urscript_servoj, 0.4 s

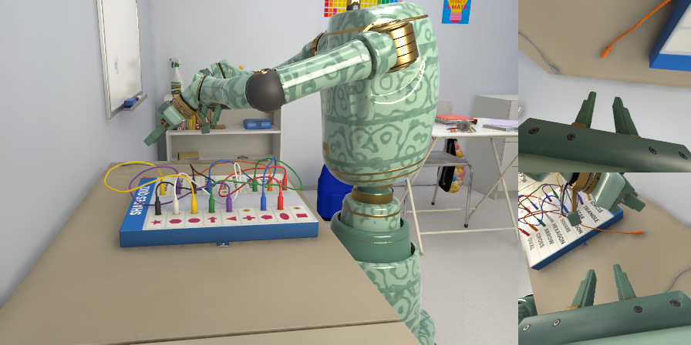R joints 58 54 -53 116 100 -67 1, 501 -136 151, 27 65 -71, 92 -39 -1, 30. L joints 82 11 -84 80 52 -77 -94, 664 -15 126, 71 -16 -69, 23 97 1, 30. Torso joints 262. Base. Camera 548 1228 359, -15 -95 -26, -99 15 1
servoj([1.0207, 0.9409, -0.9244, 2.0286, 1.7428, -1.1773, 0.0257]) # right
rq_move(185) # right
servoj([1.4350, 0.1997, -1.4646, 1.4040, 0.9071, -1.3410, -1.6437]) # left
rq_move(187) # left
set_torso([0.262])
set_base([0.000, 0.000, 0.0000])

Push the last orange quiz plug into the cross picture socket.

servoj([1.3660, 0.2216, -1.5668, 1.2195, 0.8290, -0.7571, -2.1355]) # left
set_base([0.000, 0.000, 0.0002])
